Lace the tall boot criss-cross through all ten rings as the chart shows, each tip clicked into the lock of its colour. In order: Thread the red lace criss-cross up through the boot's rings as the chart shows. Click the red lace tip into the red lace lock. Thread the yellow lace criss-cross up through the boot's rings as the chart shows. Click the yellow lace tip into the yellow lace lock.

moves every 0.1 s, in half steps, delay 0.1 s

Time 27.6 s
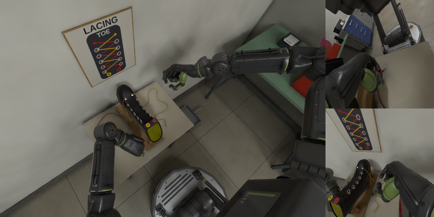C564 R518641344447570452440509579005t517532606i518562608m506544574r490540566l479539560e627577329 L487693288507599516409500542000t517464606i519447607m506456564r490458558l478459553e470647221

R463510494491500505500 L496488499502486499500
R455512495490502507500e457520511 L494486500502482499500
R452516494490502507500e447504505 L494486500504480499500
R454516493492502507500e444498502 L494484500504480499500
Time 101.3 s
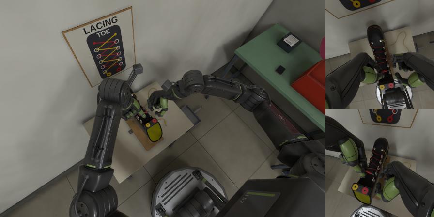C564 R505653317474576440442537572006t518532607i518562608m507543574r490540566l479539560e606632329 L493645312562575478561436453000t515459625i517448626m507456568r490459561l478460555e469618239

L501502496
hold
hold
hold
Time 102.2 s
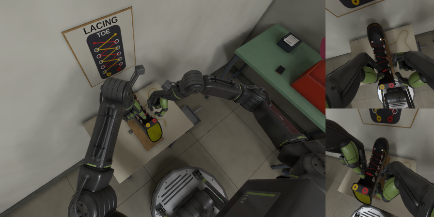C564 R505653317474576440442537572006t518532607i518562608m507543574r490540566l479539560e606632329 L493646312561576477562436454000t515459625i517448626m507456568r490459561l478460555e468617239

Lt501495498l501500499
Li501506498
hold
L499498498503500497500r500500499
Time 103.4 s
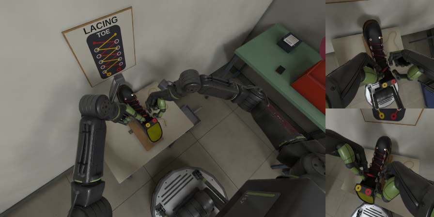C564 R503654315476574437441541570006t518532607i518562608m507543574r490540566l479539560e603632329 L493648310582555485538428443000t515459624i517448626m507456567r490459560l479460554e465628230

L498502494507502481500i501505499
L499502496503500491500
hold
L501500498i500505498
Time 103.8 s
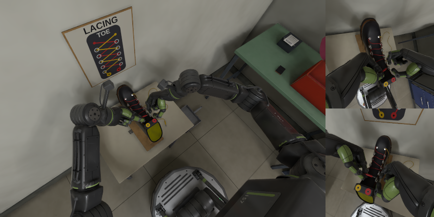C564 R504654315477574436442542570006t518532607i518562608m507543574r490540566l479539560e603632329 L493648309589544487527427437000t515459624i517449626m507456567r490459560l479460554e465632227

L506500498
L511504503
L517506507
L519504509i501505499
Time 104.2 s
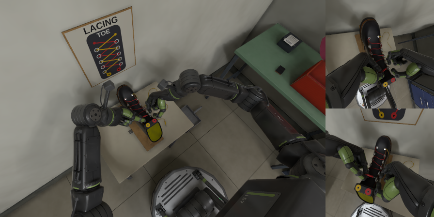C564 R504654315477574437442542570006t518532607i518562608m507543574r490540566l479539560e603632329 L494649309589544487527427437000t515459624i517449625m507456567r490459560l479460554e465633227

L519506509
L519506507t501493498
hold
R502498501 L520504504
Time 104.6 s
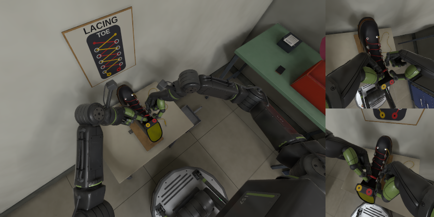C564 R503654315477574437442542570006t518532607i518562608m507543574r490540566l479539560e603632329 L495649311589544489528427438000t515461625i517451625m507457566r490459560l479460554e466633228

hold
hold
hold
hold
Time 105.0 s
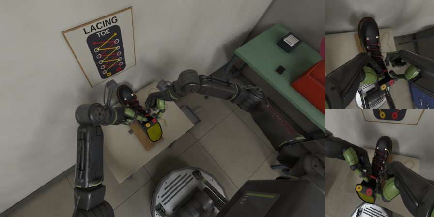C564 R503654315477574437442542570006t518532607i518562608m507543574r490540566l479539560e603632329 L495649311589544489529427438000t515461625i517451625m507457566r490459560l479460554e466633228

R505498503 L520504504
R507498504
hold
hold
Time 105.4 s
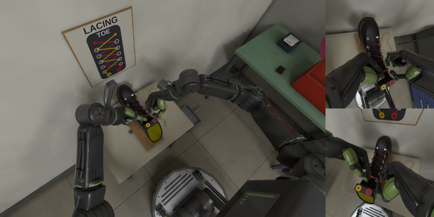C564 R504654315477574437442542570006t518532607i518562608m507543574r490540566l479539560e603632329 L495649311589545489529427438000t515461625i517452625m507457565r490459560l479460554e466633228

hold
R503496503502500501500 L518502503
R504492505 L513502502
R505484509505502503500 L508498500500502500500
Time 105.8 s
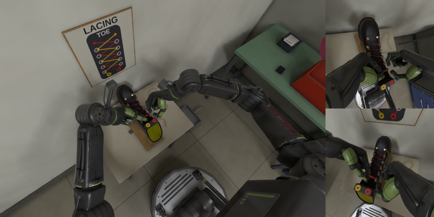C564 R504653316477574437442541570006t518532607i518562608m507543574r490540566l479539560e604632329 L495649311589544489529427438000t515461625i517451625m507457565r490459560l479460554e466633228

R504480513507504504500 L501496498
R504478513507504504500 L496492495i500503499
R503480511507502502500 L492488494502500499500
R502486506 L491486497
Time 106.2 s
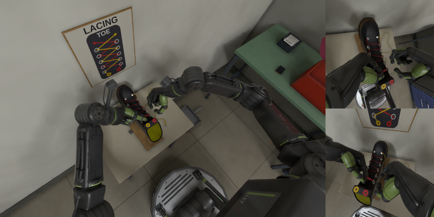C564 R505650319473576441442536573006t518532607i518562608m507543574r490540566l479539560e605630330 L494649311589545489529427438000t515459625i517449626m507456567r490459560l479460554e466633228

R501492502 L494486500500500500500m500500501
L499486504r499500500
L502488508
L502490508
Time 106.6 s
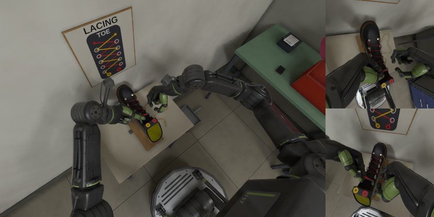C564 R504648320473577442442535574006t518532607i518562608m507543574r490540566l479539560e604629330 L493646311589545489529427438000t515459624i517449625m507456568r490459560l479460554e465631228

L502492506r500500501
hold
hold
hold
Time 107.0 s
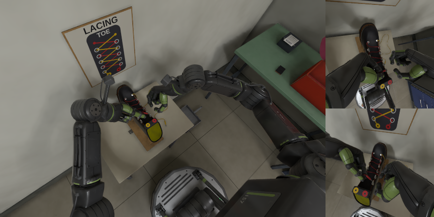C564 R504648319473577442442535574006t518532607i518562608m507543574r490540566l479539560e604629330 L493645312589545489529427438000t514459624i517449626m507456568r490459560l479460554e466630229

hold
hold
R499498496
R498498494
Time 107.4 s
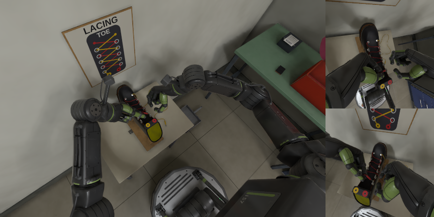C564 R504648319473577442442535574006t518532607i518562608m507543574r490540566l479539560e604629330 L493645312589545489529427438000t514459624i517449626m507456568r490459561l479460554e466630229

R499498496
hold
hold
hold
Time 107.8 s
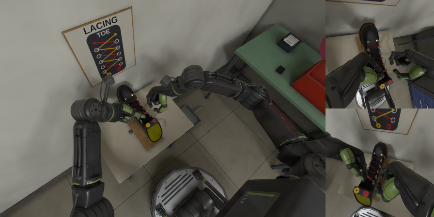C564 R504649319473577442442535574006t518532607i518562608m507543574r490540566l479539560e604629330 L493645312589545489529427438000t514459624i517449625m507456568r490459561l479460554e466630229

hold
hold
hold
hold
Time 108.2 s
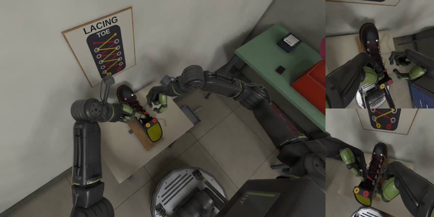C564 R504649319473577442442535574006t518532607i518562608m507543574r490540566l479539560e604629330 L493645312589545489529427438000t514459624i517449625m507456568r490459561l479460554e466630229

hold
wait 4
R502498499500502506500 L502496499
R502496499497504511500 L500492500
R502494499494506521500 L500488500
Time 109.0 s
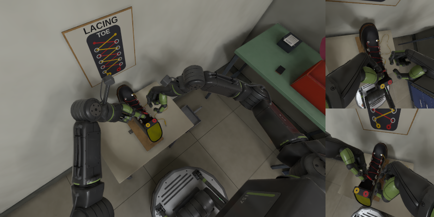C564 R504649319472577442442534574006t518532607i518562608m507543574r490540566l479539560e605630330 L493645312589545489529427438000t514459624i517449626m507456568r490459561l479460554e466630229

R502494499490508528500 L501486502
R504494501487510533500 L503486503
R504492499488510535500 L504486505
R502494499488510535500e545532484 L506486507
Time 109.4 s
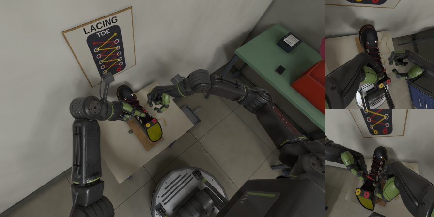C564 R504647319455566439441528575006t518532607i518562608m507543574r490540566l479539560e613636328 L493643313589545489529427438000t514459624i517449625m507456568r490459561l479460554e466629231

R502494499487510533500 L508486506e500486508
R502494499488508531500 L507490504
R500494500491506526500 L503490503
R500498500494504516500 L502494501
